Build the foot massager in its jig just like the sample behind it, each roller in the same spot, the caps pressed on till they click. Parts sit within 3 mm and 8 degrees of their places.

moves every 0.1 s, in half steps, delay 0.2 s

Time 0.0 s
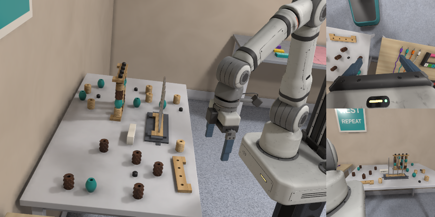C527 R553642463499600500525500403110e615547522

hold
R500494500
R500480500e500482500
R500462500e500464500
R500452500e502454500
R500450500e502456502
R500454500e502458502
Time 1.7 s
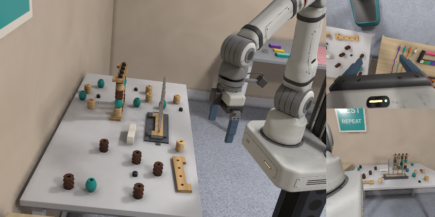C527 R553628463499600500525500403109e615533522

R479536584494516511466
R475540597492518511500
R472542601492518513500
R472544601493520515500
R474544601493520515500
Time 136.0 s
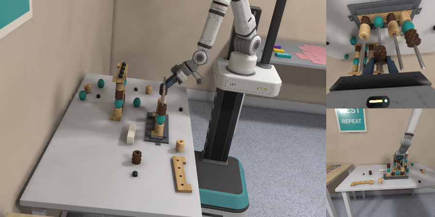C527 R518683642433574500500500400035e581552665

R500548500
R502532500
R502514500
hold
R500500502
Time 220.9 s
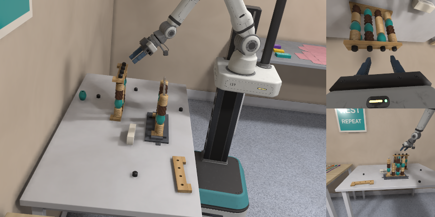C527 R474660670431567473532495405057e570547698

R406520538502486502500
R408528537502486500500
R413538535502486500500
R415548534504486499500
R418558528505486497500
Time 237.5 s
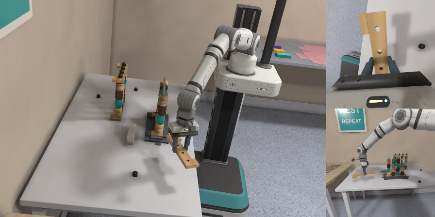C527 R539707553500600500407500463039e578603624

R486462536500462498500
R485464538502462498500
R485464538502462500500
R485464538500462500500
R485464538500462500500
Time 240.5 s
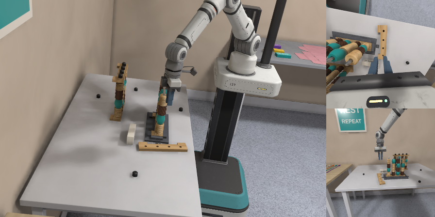C527 R525679593500600501524501403019e574566650

R516604491500506502500
R514600492498506502500
R511586496498506500500
R509572497498506500500
R507550497
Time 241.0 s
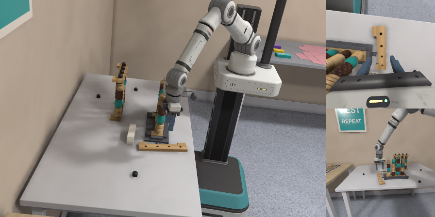C527 R529706590500600500518501402055e570581641

R506534499500502502500
R504516499
hold
hold
hold
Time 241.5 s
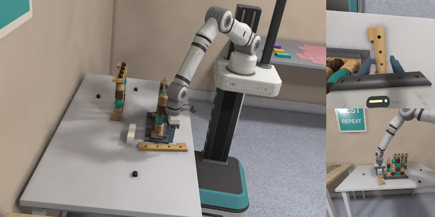C527 R530718590499600500515500401055e568589637

R500516502
R500534502
R500550502
R500554500
R500546502
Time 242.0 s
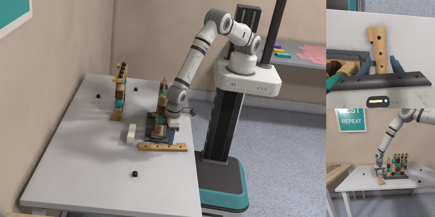C527 R530723590499600500515500401055e568591636

R500532502
R500516502
R500506500
hold
hold
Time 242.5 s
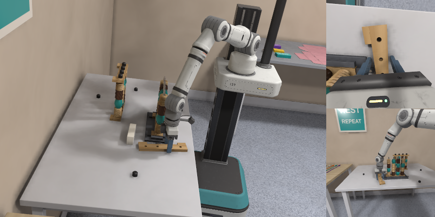C527 R530732590499600500515500401055e566599634

R500498500498500498460
R500498500498500498460
R500498500500502500460
R500500500500500500460
R500500500500500500460
hold
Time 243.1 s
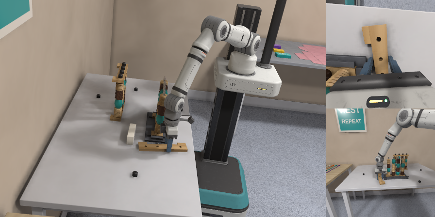C527 R530732590500600499515499401041e565599634

R500498500
R500484500
R500462500
R500434500500498500500
R500416502500494500500
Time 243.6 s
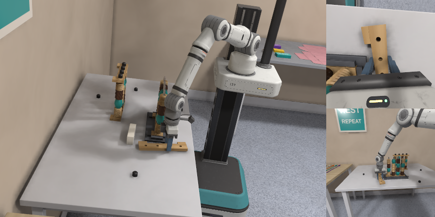C527 R530730590500600499515499401039e566598635

R496402499502482500500
R494398501502472498500
R491400503502466498500
R491406506502464500500
R488408512502462500500
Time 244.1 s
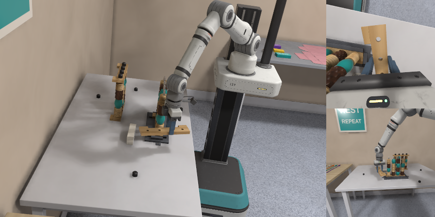C527 R529706590500600500529500404039e570583640

R487408516500464498500
R488410522500464498500
R489412529500464500500
R490418535500464500500
R489424541500464500500
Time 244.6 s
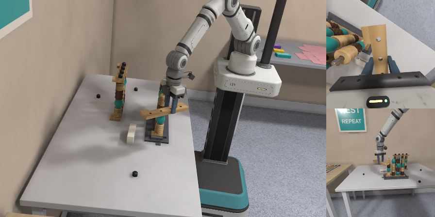C527 R526683594500600501559501420039e574569649

R487436549500464500500
R486446554500464500500
R483458562500464500500
R480468566500462500500
R477476571500462500500
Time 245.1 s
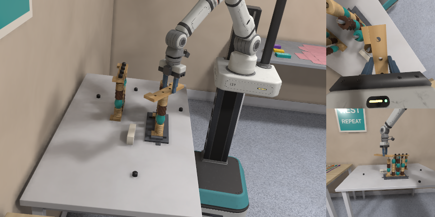C527 R523666605500600501581500441039e578556660

R475482575500464500500
R472486576500464500500
R470490578500464500500
R472494576500464500500
R473500570500466500500
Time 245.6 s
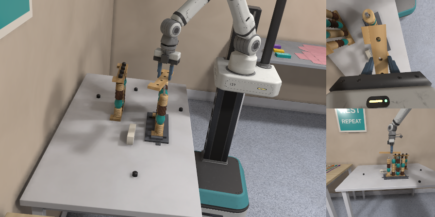C527 R517660624500600500596500471039e578550672

R477512559500472502500
R484526544500480502500
R492530523500488500500
R496528510
R500516502
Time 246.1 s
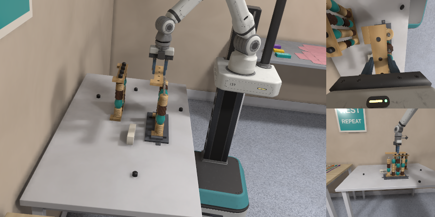C527 R511663641499600500600501499039e576548679

hold
hold
hold
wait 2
R513500498
R527500499
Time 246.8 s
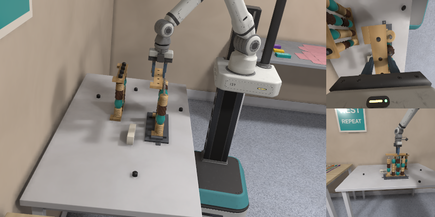C527 R511666642500600500600500500039e574549679

R535502498502500502500
R536504500502502502500
R526512501
R516516501
R506520499
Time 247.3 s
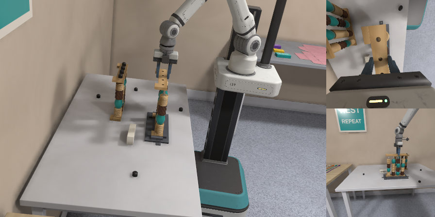C527 R517667641499600501600501499039e577547679

R502520500
R500522500
R500522500
R500520500
R500516500
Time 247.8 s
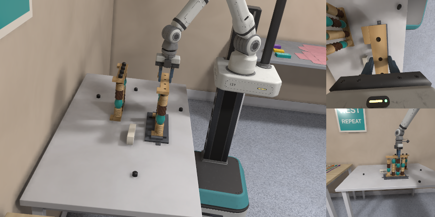C527 R519672641499600501600501499039e576549677

R500510502
hold
hold
hold
R500500500502500500518
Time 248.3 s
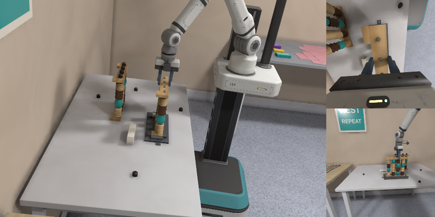C527 R519676641499600501600501499039e574550676

hold
hold
hold
hold
hold
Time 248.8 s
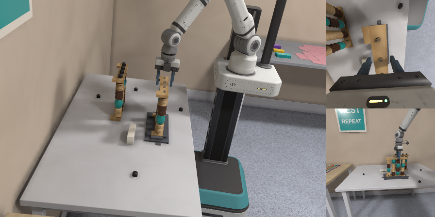C527 R519676642499600502600501499057e574550676

R500496500
R500480500
R500464500
R503452509500502500500
R502448521500508500500
R506462548500518500500
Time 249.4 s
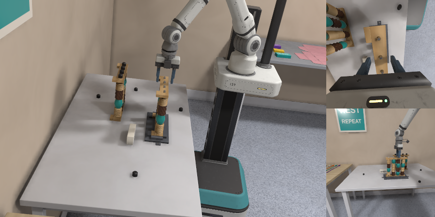C527 R519671642498600502600502499057e576549677

R512482571500528500500
R516500580502534500500
R517510576502536502500
R517520564502538502500
R515526553500538500500
